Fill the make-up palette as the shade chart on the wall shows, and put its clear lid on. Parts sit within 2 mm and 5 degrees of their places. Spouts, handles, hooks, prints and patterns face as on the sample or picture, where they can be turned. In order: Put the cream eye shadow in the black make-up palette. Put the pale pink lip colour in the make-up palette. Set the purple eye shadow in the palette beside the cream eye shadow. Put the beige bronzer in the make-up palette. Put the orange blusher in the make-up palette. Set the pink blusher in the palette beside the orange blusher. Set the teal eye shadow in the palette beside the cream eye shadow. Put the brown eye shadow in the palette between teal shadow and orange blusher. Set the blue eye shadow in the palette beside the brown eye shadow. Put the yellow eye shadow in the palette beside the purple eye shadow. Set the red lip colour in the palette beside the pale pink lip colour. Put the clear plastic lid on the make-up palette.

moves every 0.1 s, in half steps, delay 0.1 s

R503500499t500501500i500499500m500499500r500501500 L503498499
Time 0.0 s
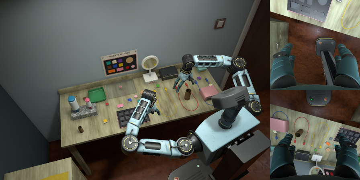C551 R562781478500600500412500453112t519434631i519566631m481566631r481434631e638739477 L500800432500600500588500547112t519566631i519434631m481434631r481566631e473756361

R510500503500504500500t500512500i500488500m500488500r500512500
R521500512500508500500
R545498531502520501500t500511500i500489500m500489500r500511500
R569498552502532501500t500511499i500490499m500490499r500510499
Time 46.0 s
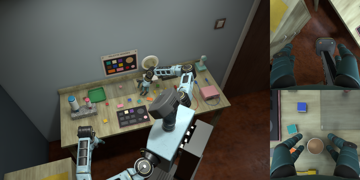C551 R490851527462592491478500598064t519460631i519541631m481540631r481460631e573770497 L416800376500600500553500585112t519566631i519434631m481434631r481566631e427756301

R502526501
R501522498
R501516498
hold
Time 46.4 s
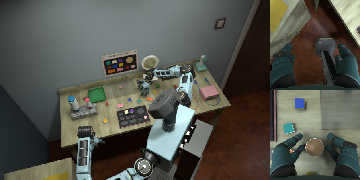C551 R490855527462592491478501598064t519460631i519541631m481540631r481460631e571772498 L416800376500600500553500585112t519566631i519434631m481434631r481566631e427756301

hold
hold
hold
Rt500505500i500495500m500495500r500505500
hold
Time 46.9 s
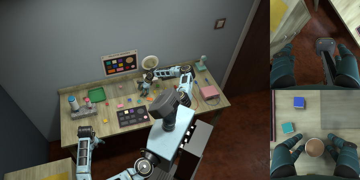C551 R490856528462592491478500598064t519460631i519540631m481540631r481460631e571772498 L416800376500600500553500585112t519566631i519434631m481434631r481566631e427756301

Rt500505500i500495500m500495500r500505500
Rt500504500i500495500m500495500r500505500
Rt500504500i500495500m500495500r500506500
Rt500509499i500486498m500485498r500515498
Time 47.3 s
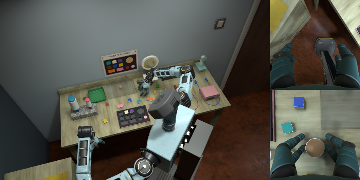C551 R490856528462592491478500598052t519466631i519535631m481535631r481465631e571772498 L416800376500600500553500585112t519566631i519434631m481434631r481566631e427756301

R501496498t500514497i500478495m500477495r500523495
R501482498t500498500i500501500m500498500r500501500
R500466496500502500500r500501500
R498454483500506500500m500498500
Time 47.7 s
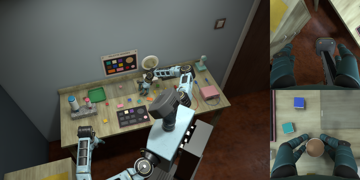C551 R490855528462592491478500598033t519473630i519523629m481534631r481466631e571772498 L416800377500600500553500585112t519566631i519434631m481434631r481566631e427756301

R495448465500510500500
R490454434500520500500r500503499
R485464403500532500500m500496499r500504499
R480476375500542500500
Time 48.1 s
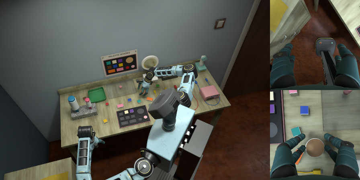C551 R489848522462592494485500599047t519467631i519531631m481534631r481466631e575769497 L416800377500600500553500585112t519566631i519434631m481434631r481566631e427756301

R477488357500548500500m500495499r500505499
R474496346500550500500
R474500346499550502500
R477506361499546502500m500494500r500506500e464518514
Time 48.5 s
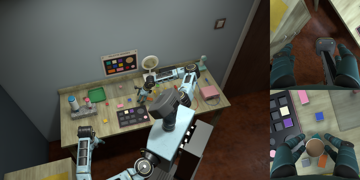C551 R486846501462592504509499600048t519467631i519532631m481534631r481466631e578768495 L416800376500600500553500585112t519566631i519434631m481434631r481566631e427756301

R480510384500538504500
R485514422501528503500
R491514451m500493499
R498510476r500507499
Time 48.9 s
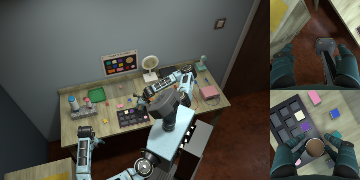C551 R483848485463592512528499596048t519467631i519532631m481534631r481466631e573770497 L416800376500600500553500585112t519566631i519434631m481434631r481566631e427756301

hold
Rm500493499r500508499
R501500498
Rm500492499
Rr500509499
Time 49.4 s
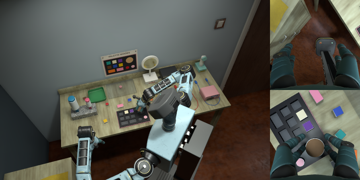C551 R482849483463592512530500595048t519467631i519532631m481534631r481466631e571772498 L416800376500600500553500585112t519566631i519434631m481434631r481566631e427756301

hold
hold
Rm500491498
R503500502r500510498
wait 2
Rm500490499
R501498498r500510499
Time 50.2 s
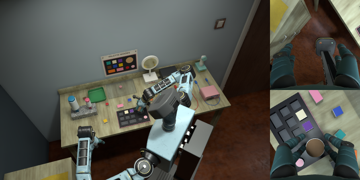C551 R482849483463592512530500595048t519467631i519532631m481534631r481467631e571772498 L416800376500600500553500585112t519566631i519434631m481434631r481566631e427756301

hold
Rm500489499
R501502498r500511498
R502510497
R502516497m500489498
R502518497m500488498
R501516498r500511498
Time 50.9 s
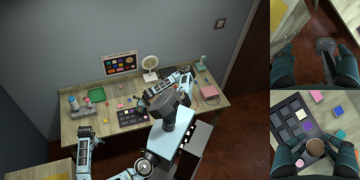C551 R482851483463592512530500595048t519467631i519532631m481534631r481467631e571772498 L416800376500600500553500585112t519566631i519434631m481434631r481566631e427756301

R501514498r500512498
R501510498m500487498
hold
hold
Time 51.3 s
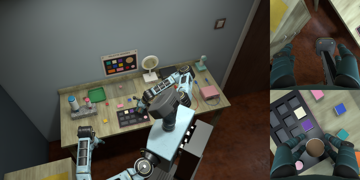C551 R482853483463592512530500595048t519467631i519532631m481534631r481467631e570773498 L416800376500600500553500585112t519566631i519434631m481434631r481566631e427756301

hold
Rm500486498
Rr500513498
Rt500493500i500508500m500494499r500505499
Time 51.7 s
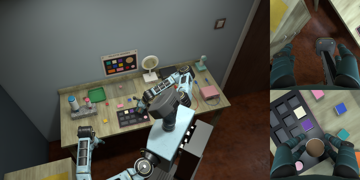C551 R482853483463592512530500595048t519467631i519532631m481533631r481467631e570773498 L416800376500600500553500585112t519566631i519434631m481434631r481566631e427756301

Rt500492500i500509500m500496499r500503499
Rm500497499r500502500
Rm500498499r500501500
Rm500499499r500501500
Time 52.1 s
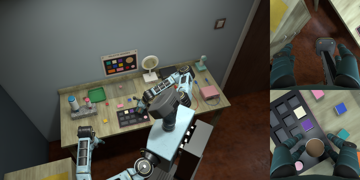C551 R482853483463592512530500595063t519460631i519539631m481534631r481465631e570773498 L416800376500600500553500585112t519566631i519434631m481434631r481566631e427756301

Rm500501500r500499500
Rm500502500r500498500
Rm500502500r500498500
R501496498m500504500r500496500
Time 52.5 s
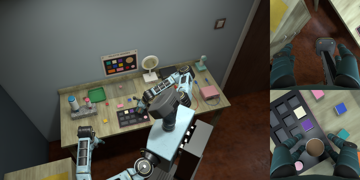C551 R482853483463592512530500595064t519460631i519540631m481535631r481464631e570773498 L416800376500600500553500585112t519566631i519434631m481434631r481566631e427756301

R501486498m500505500r500496500
R503474502
R510464510r500498500
R521460528
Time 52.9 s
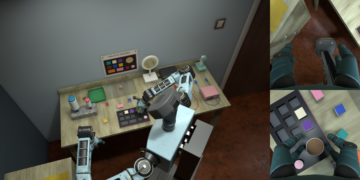C551 R483851483463592512530500595064t519460631i519540631m481540631r481461631e571773498 L416800376500600500553500585112t519566631i519434631m481434631r481566631e427756301

R539464555
R559474581
R576486604
R583496616
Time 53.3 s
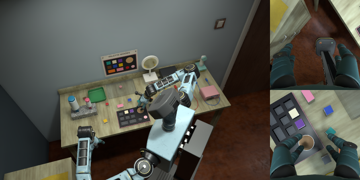C551 R488846491463592512530500595064t519460631i519540631m481540631r481460631e578768495 L416800376500600500553500585112t519566631i519434631m481434631r481566631e427756301

R577508610
R567516592
R544518563
R527518537
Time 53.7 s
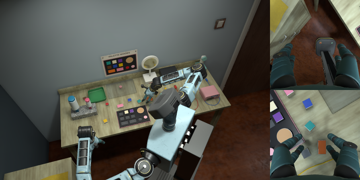C551 R500848507463592512530500595064t519460631i519540631m481540631r481460631e587763491 L416800376500600500553500585112t519566631i519434631m481434631r481566631e427756301

R514512515500500500500
hold
hold
hold
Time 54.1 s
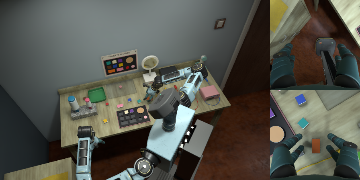C551 R502850511463592512530500595064t519460631i519540631m481540631r481460631e588762490 L416800376500600500553500585112t519566631i519434631m481434631r481566631e427756301

hold
R502500501t500507500i500492500m500492500r500507500
R501502503500498500500t500512500i500488500m500487500r500512500
R502502504t500512500i500488500r500512500
R501504503t500507499i500489499m500489499r500511499
Rt500503500i500496500m500497500r500504500
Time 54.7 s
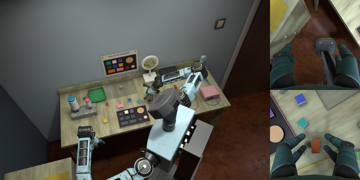C551 R502850511463592511529500596045t519470631i519531631m481531631r481469631e588762490 L416800376500600500553500585112t519566631i519434631m481434631r481566631e427756301

R502504501t500508498i500489498m500489498r500512497
Rt500516496i500478494m500478494r500522493
R501504498t500499501i500502501m500502501r500498501
Rr500491502
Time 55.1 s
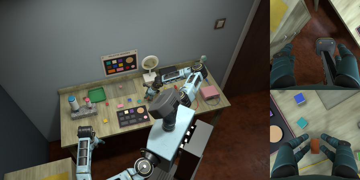C551 R502851512463592511529500596023t519479629i519519629m481519629r481482629e588762490 L416800376500600500553500585112t519566631i519434631m481434631r481566631e427756301

R501504498t500491502
R501512498
R501520498
R502524497
